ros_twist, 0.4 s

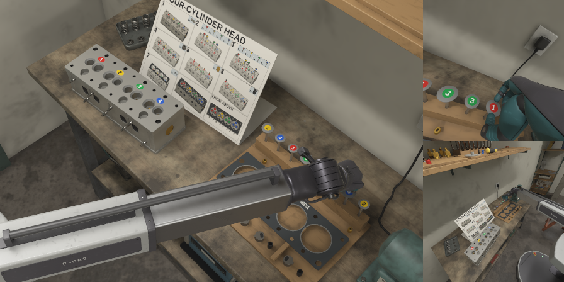R 892 -100 104, 0 21 -98, 100 0 0, 10, tips 17 26 104, 18 68 105, 6 33 81, -8 30 73, -17 31 65. Base. Camera 266 -555 1274, 29 51 -81, 87 -50 0

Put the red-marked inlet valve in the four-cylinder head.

twist: {linear: {x: 0.000, y: 0.001, z: 0.011}, angular: {x: 0.00, y: 0.00, z: 0.00}}
gripper: {position: 0.000}
thumb: {thumb_x: 0.000, thumb_y: 0.000, thumb_z: 0.000}
index: {index_x: 0.000, index_y: -0.004, index_z: -0.002}
middle: {middle_x: 0.000, middle_y: -0.002, middle_z: -0.012}
ring: {ring_x: 0.001, ring_y: -0.003, ring_z: -0.010}
little: {little_x: 0.001, little_y: 0.000, little_z: -0.006}
cmd_vel: {linear: {x: 0.000, y: 0.000}, angular: {z: 0.000}}
